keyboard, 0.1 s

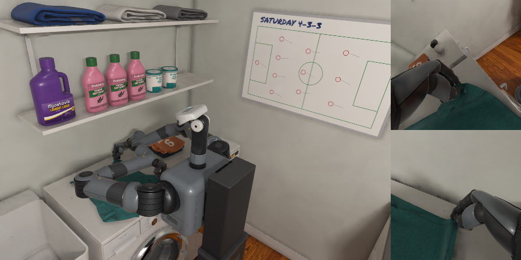R -454 964 1471, -32 92 -24, -77 -10 63, 0, tips 15 53 118, 24 53 123, 6 58 126, -13 49 121. L -150 930 1243, -3 100 -2, -61 -3 -80, 0, tips 17 -45 121, 25 -59 124, 6 -58 124, -13 -54 121. Base. Camera 1013, 3 45 89, 100 -6 0

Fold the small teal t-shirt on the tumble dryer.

R> r1 s1 L> r1 s1
